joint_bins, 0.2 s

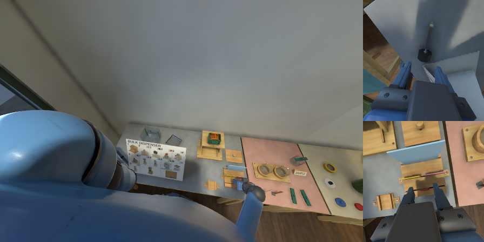R joints 18 -14 94 15 -59 -38, 410 -267 90, 40 11 -91, 26 -97 0, 50. L joints 71 10 68 0 -90 1, 195 555 80, -6 -20 -98, 95 -31 0, 62. Torso joints 845. Base. Camera 99 29 1003, 56 23 -79, 39 -92 0

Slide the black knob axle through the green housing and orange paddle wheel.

128 128 128 128 128 129 135 128 133 111 128 140 128 167 128 128 128 128
